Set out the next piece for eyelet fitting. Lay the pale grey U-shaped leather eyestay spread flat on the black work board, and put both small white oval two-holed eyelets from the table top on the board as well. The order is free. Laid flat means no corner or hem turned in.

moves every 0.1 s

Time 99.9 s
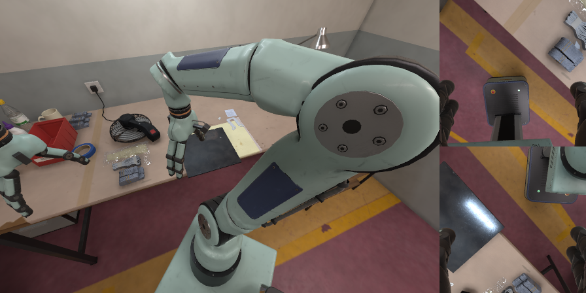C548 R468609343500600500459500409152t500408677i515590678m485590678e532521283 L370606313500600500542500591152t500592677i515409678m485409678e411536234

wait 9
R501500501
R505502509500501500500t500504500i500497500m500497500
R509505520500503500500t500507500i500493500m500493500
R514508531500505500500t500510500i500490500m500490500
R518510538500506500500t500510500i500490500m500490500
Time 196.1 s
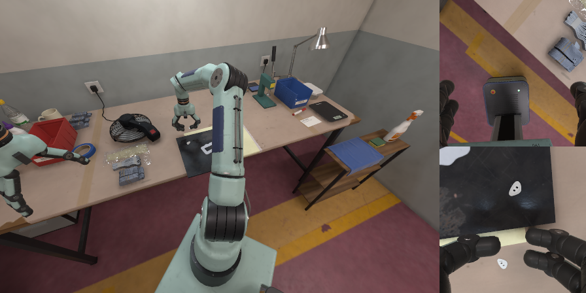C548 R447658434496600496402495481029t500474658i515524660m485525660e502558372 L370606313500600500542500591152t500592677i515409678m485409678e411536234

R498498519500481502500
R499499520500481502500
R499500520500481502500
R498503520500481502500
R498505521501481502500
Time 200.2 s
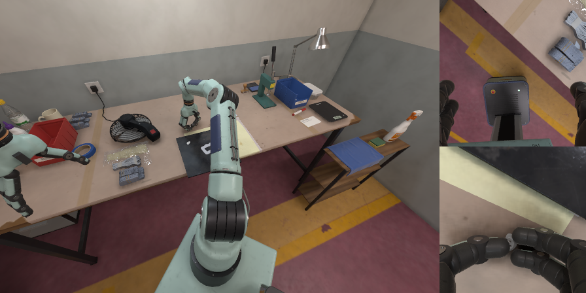C548 R448673452493600493428491431001t500485656i515508660m485508660e498580385 L370606313500600500542500591152t500592677i515409678m485409678e411536235

R499502499
R499498499
R499494499
R500490498
R502487496501500500500t500503498i500495498m500497498
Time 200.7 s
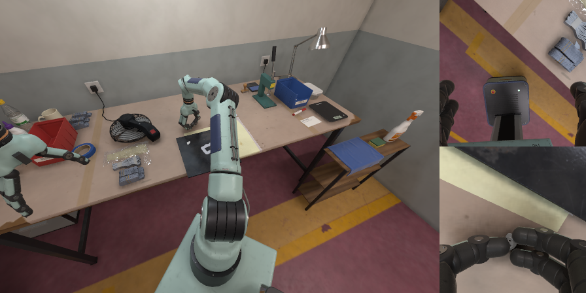C548 R448670451493600493428490431001t500485658i515508660m485508660e499579384 L370606313500600500542500591152t500592677i515409678m485409678e411536234

R504485494501500499500
R506484490502500498500i500496498
R507485487502500498500
R506490491
hold
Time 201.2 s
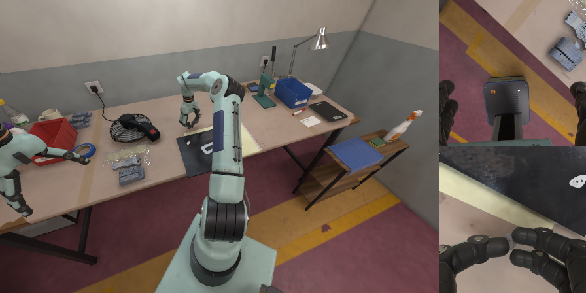C548 R451663447496600496428494431001t500485658i515508660m485507660e502570380 L370606313500600500542500591152t500592677i515409678m485409678e411536235

hold
hold
R507499488501504499500
R516499476501508498500
R523498466502511498500t500505497
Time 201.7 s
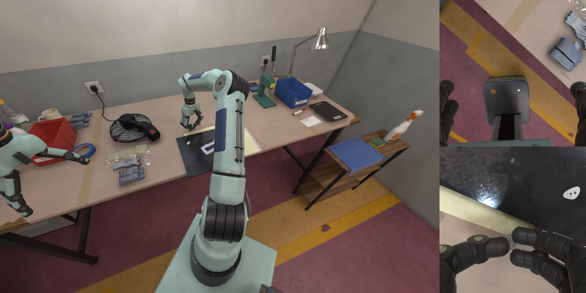C548 R456663441497600497423496436001t500485658i515508660m485507660e505565376 L370606313500600500542500591152t500592677i515409678m485409678e411536234

R526499461502513498500i500495497
R525501461502513498500t500506496m500496497e519469474
R522504466501511498500
R516510476500507499500
R510515486t500506496
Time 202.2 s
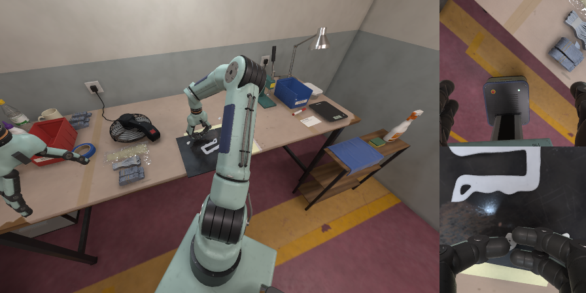C548 R466666424500600501413500451001t500485658i515508660m485508660e514550365 L370606313500600500542500591152t500592677i515409678m485409678e411536235

R505516494
R502512498
R500507499
hold
hold
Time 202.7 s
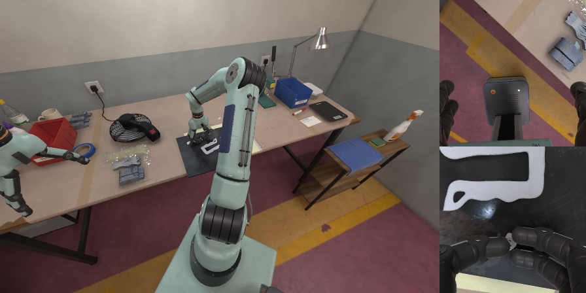C548 R467670423500600500413500451001t500485657i515508660m485508660e514551366 L370606313500600500542500591152t500592677i515409678m485409678e411536235

hold
Rt500503498i500497499m500498499
Rt500501500i500499500m500499500
Rt500499500i500501500m500501500
hold
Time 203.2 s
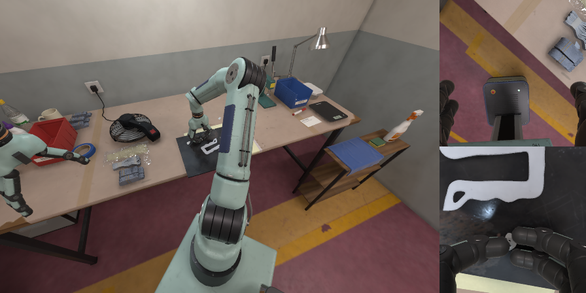C548 R467670423500600500413500451001t500484658i515508660m485508660e514551366 L370606313500600500542500591152t500592677i515409678m485409678e411536234

Rt500498500i500502500m500502500
Rt500498500i500503500m500503500
Rt500495500i500507500m500507500
Rt500491502i500514500m500513500
Rt500487501i500516500m500514500
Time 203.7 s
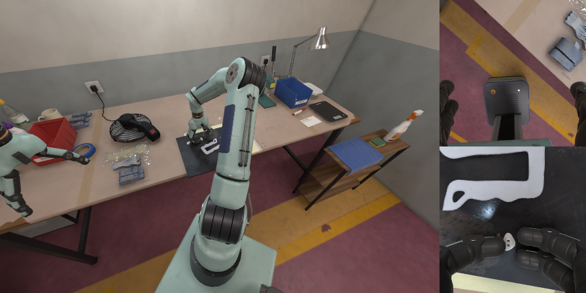C548 R467670423500600500413500451016t500478658i515517660m485517660e514552366 L370606313500600500542500591152t500592677i515409678m485409678e411536234

Rt500486502i500511500
Rt500492501i500505500
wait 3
Rt500500501i500499500
Rt500501501
hold
Rt500502501
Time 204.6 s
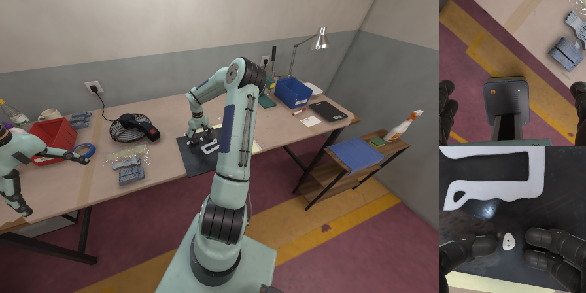C548 R467670423500600500413500451032t500470659i515524660m485524660e514551366 L370606313500600500542500591152t500592677i515409678m485409678e411536234

hold
hold
R499491499500500500500t500495500i500505500m500505500
R499481499t500491501i500509500m500509500
R500473499t500489506i500512503m500511503
R502470498t500489512i500512509m500512509
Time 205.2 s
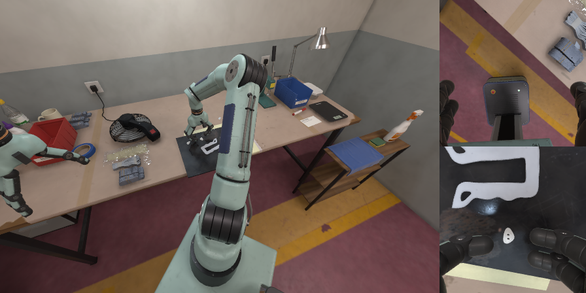C548 R467663423500600500413500451046t500463661i515532660m485532660e514548362 L370606313500600500542500591152t500592677i515409678m485409678e411536234

R503466494t500489515i500510512m500510512
R504461489t500490511i500506512m500506512
R505455482t500490506i500510510m500510510
R507451477t500489502i500512506m500512506
R508449475t500489500i500514503m500514503
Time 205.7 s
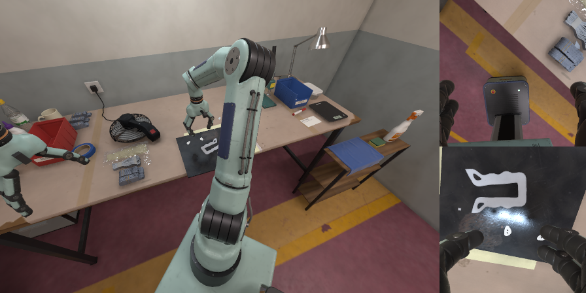C548 R470642416500600501413500451080t500446677i515549677m485549677e513534347 L370606313500600500542500591152t500592677i515409678m485409678e411536235

R508449475
R508452476t500498499
R508457479t500501500
R506465483
R504474488
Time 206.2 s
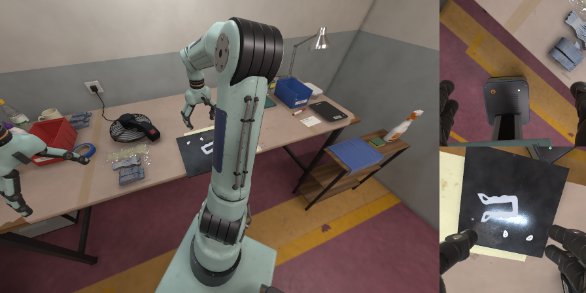C548 R474618404500600501413500451095t500440677i515558678m485558678e507522325 L370606313500600500542500591152t500592677i515409678m485409678e411536235

R502486493
hold
hold
hold
hold
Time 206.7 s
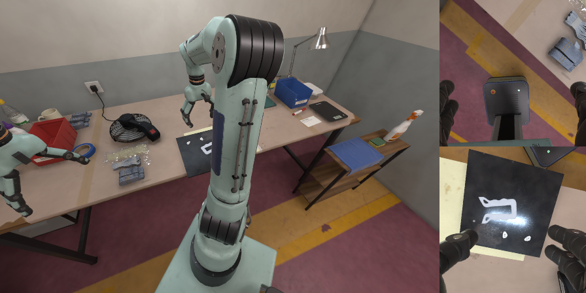C548 R474614402500600500413500451095t500440677i515558678m485558678e506521323 L370606313500600500542500591152t500592677i515409678m485409678e411536234

hold
hold
hold
hold
hold
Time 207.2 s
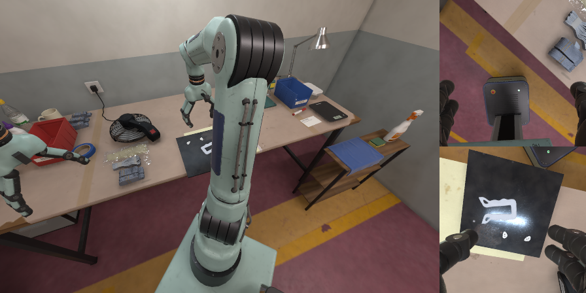C548 R474614402500600500413500451095t500440677i515558678m485558678e506521323 L370606313500600500542500591152t500592677i515409678m485409678e411536234

hold
hold
hold
hold
hold
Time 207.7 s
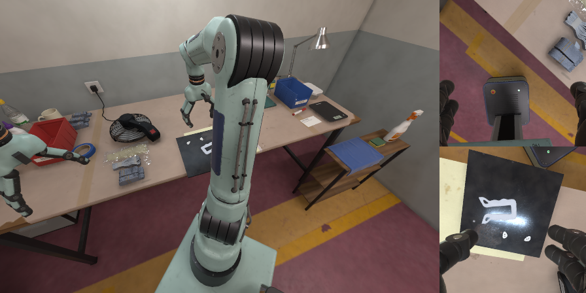C548 R474614402500600500413500451095t500440677i515558678m485558678e506521323 L370606313500600500542500591152t500592677i515409678m485409678e411536234

done
